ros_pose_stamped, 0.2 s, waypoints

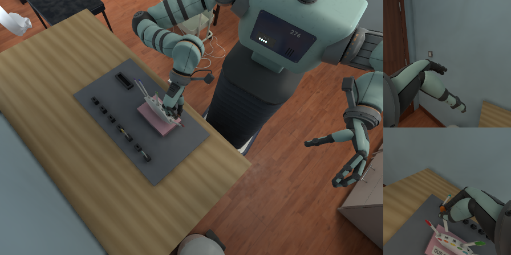R 480 -141 197, 7 28 -96, 98 -21 1, 0, tips 13 31 105, 14 45 106, 5 34 57. L 467 228 393, 72 -43 -54, -66 -67 -35, 81, tips 13 10 103, 18 -89 104, 3 -89 105. Base. Camera 736 29 829, -36 -16 -92, -55 83 8
right_pose: {position: {x: 0.4804, y: -0.1414, z: 0.1969}, orientation: {x: -0.769, y: -0.621, z: -0.120, w: 0.088}}
right_gripper: {position: 0.0000}
right_thumb: {thumb_x: 0.0128, thumb_y: 0.0308, thumb_z: 0.1048}
right_index: {index_x: 0.0136, index_y: 0.0450, index_z: 0.1060}
right_middle: {middle_x: 0.0045, middle_y: 0.0344, middle_z: 0.0570}
left_pose: {position: {x: 0.4668, y: 0.2277, z: 0.3933}, orientation: {x: 0.779, y: -0.406, z: 0.477, w: 0.026}}
left_gripper: {position: 0.0806}
left_thumb: {thumb_x: 0.0127, thumb_y: 0.0103, thumb_z: 0.1033}
left_index: {index_x: 0.0178, index_y: -0.0890, index_z: 0.1043}
left_middle: {middle_x: 0.0034, middle_y: -0.0895, middle_z: 0.1053}
base: {forward: 0.0000, left: 0.0000, turn_left: 0.000}

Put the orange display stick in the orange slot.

right_pose: {position: {x: 0.4783, y: -0.1424, z: 0.1951}, orientation: {x: -0.773, y: -0.617, z: -0.123, w: 0.084}}
right_thumb: {thumb_x: 0.0138, thumb_y: 0.0384, thumb_z: 0.1027}
right_index: {index_x: 0.0147, index_y: 0.0372, index_z: 0.1034}
right_middle: {middle_x: 0.0042, middle_y: 0.0347, middle_z: 0.0567}
left_pose: {position: {x: 0.4666, y: 0.2275, z: 0.3935}, orientation: {x: 0.779, y: -0.407, z: 0.477, w: 0.025}}
base: {forward: 0.0000, left: -0.0001, turn_left: 0.000}
